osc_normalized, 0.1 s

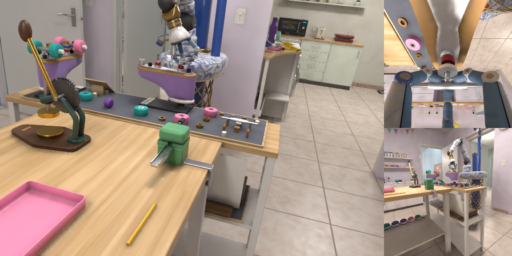R 434 158 997, -2 42 -91, -89 41 21, 21, tips 0 -20 131, 16 9 132, -15 8 131. Base. Camera 1644 563 1246, -88 -26 -39, -32 94 10

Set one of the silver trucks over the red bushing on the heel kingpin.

[0.001, 0.000, -0.013, 0.000, 0.000, 0.015, 0.91, 0.000, 0.000, 0.000, 0.000, 0.000, 0.000, 0.000, 0.000, 0.000, 0.000, 0.000, 0.000]
